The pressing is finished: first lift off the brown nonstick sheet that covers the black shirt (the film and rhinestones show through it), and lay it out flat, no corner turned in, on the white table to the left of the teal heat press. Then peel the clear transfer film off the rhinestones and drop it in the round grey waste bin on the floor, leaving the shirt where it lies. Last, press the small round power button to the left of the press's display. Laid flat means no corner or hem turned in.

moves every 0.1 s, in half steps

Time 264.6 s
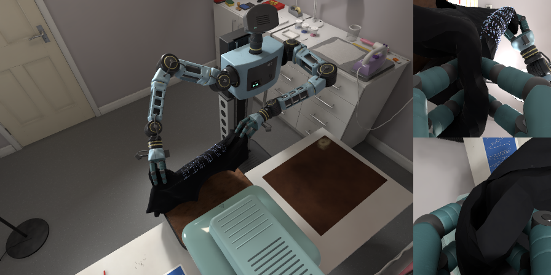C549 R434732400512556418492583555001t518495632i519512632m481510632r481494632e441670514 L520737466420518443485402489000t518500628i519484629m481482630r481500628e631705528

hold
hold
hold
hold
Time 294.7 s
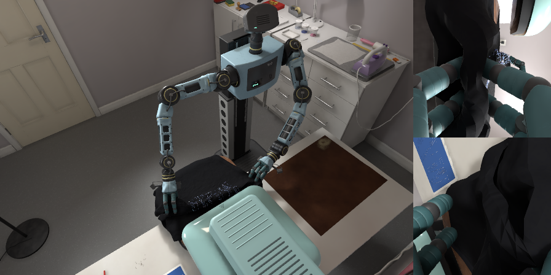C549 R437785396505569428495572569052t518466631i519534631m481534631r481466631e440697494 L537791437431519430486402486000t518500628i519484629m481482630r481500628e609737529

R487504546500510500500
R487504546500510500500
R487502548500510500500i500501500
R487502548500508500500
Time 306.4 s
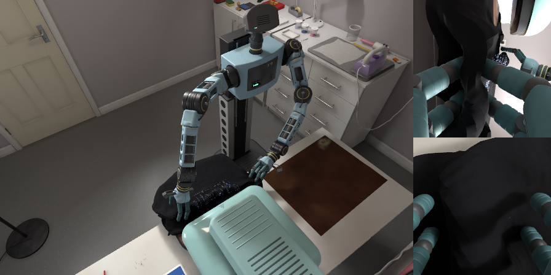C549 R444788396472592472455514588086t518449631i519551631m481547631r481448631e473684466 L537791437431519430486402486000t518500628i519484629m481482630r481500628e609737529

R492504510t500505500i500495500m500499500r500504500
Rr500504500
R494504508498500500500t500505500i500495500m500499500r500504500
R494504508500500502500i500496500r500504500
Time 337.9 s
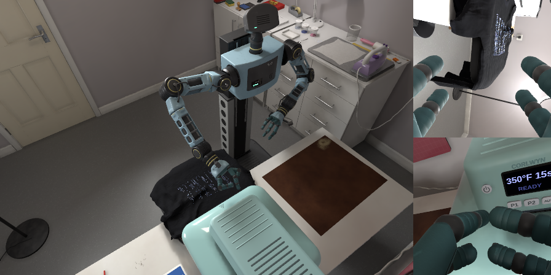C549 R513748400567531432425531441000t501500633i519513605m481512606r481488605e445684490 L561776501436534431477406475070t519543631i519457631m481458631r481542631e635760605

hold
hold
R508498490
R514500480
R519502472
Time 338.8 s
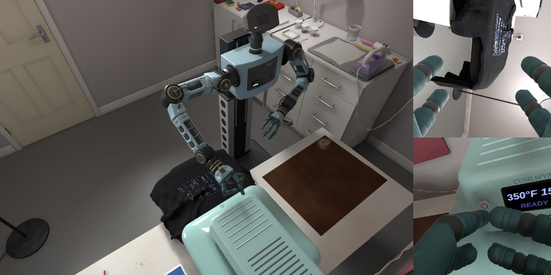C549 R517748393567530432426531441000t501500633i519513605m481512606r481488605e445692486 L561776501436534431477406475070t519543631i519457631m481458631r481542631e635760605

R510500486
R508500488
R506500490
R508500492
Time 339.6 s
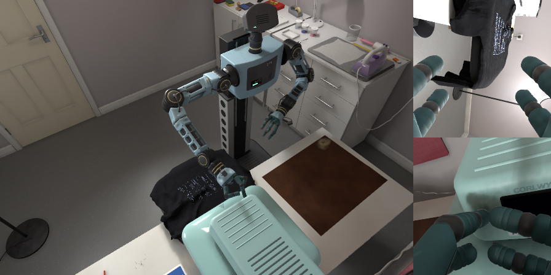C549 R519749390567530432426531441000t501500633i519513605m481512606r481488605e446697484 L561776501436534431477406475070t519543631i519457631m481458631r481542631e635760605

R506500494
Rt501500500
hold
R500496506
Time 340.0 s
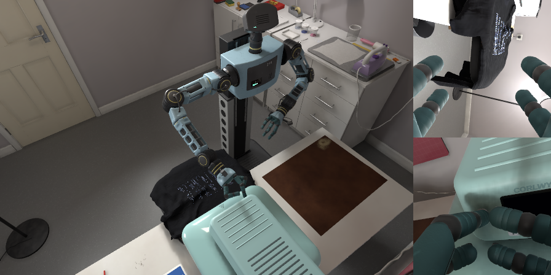C549 R519749390567530432426531440000t501500632i519513605m481512606r481488605e446697484 L561776501436534431477406475070t519543631i519457631m481458631r481542631e635760605

R487494526502502502500
R471488553
R454484581
R440476599
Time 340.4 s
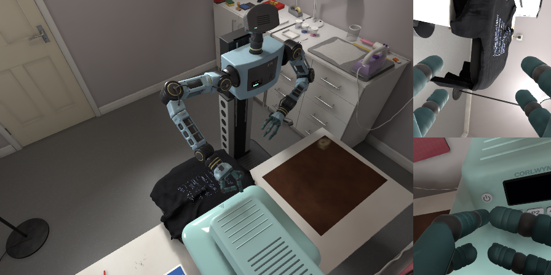C549 R516748396566532432425531441000t502500632i519513605m481512606r481488605e445688488 L561776500436534431477406475070t519543631i519457631m481458631r481542631e635760605

R433472608t499500500
R434472606
R440472601
R448474587
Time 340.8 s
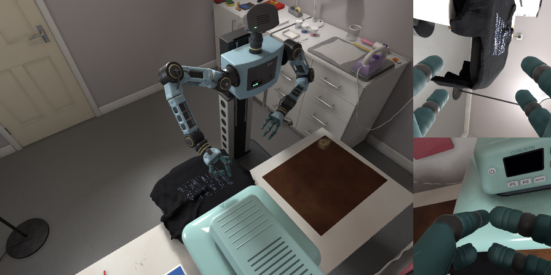C549 R504744414566532432425530442000t501500633i519513605m481512606r481488605e446671499 L561776501436534431477406475070t519543631i519457631m481458631r481542631e635760605

R456476573
R469482553
R483490534
hold
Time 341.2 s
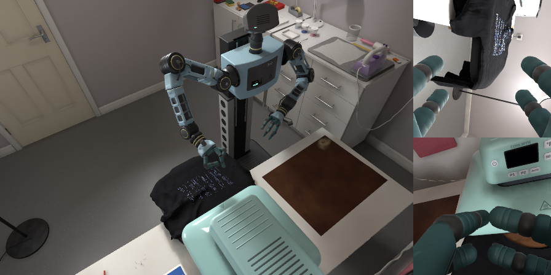C549 R498740424566532432425531442000t501500633i519513605m481512606r481488605e449663506 L561776501436534431477406475070t519543631i519457631m481458631r481542631e635760605

hold
hold
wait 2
Rt501497501i500501503m500502503r500498503
Rt505481505i500512516m500512515r500488515
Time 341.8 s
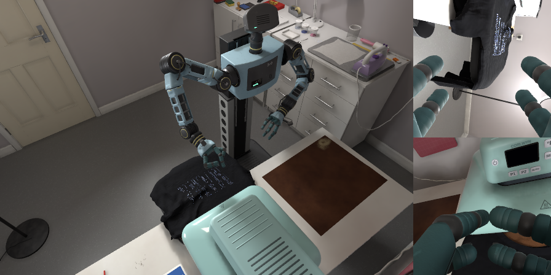C549 R498741424566532432425531441000t501498633i519514607m481513607r481487607e449662506 L561776501436534431477406475070t519543631i519457631m481458631r481542631e635760605

Rt511459505i500531525m500532525r500468525
Rt515444499i500544523m500544523r500456523
Rt513452494i500539513m500539513r500461513
Rt507471493
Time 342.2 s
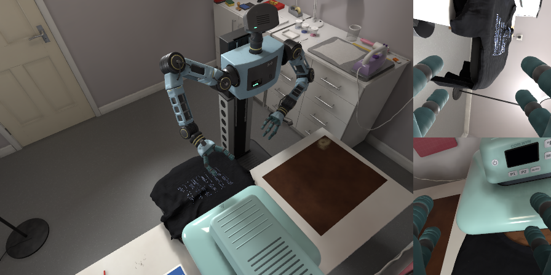C549 R498741424566532432425531441089t515446636i519552632m481551632r481449632e449662506 L561776501436534431477406475070t519543631i519457631m481458631r481542631e635760605

Rt503488496i500514499m500515499r500485499
hold
Rt501499499
hold
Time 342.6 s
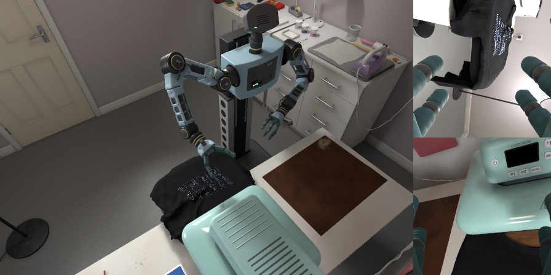C549 R498741424566532432425531441112t518434631i519565631m481566631r481434631e449662506 L561776501436534431477406475070t519543631i519457631m481458631r481542631e635760605

hold
hold
hold
Ri500501500
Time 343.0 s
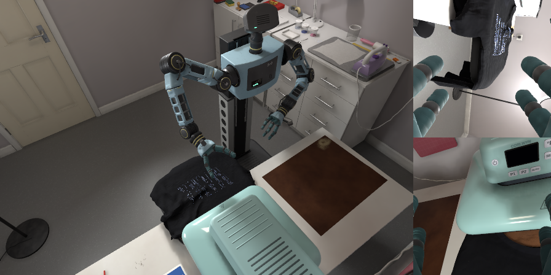C549 R498741424566532432425531441112t519434631i519565631m481567631r481433631e449662506 L561776501436534431477406475070t519543631i519457631m481458631r481542631e635760605

hold
hold
hold
hold
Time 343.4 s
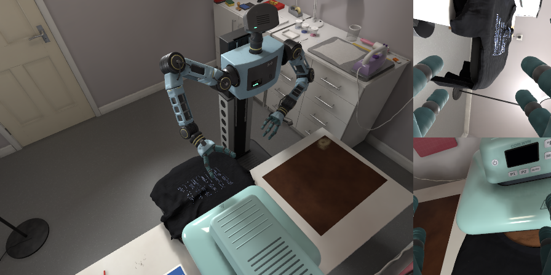C549 R498741424566532432425531441112t519434631i519566631m481567631r481433631e449662506 L561776501436534431477406475070t519543631i519457631m481458631r481542631e635760605

done
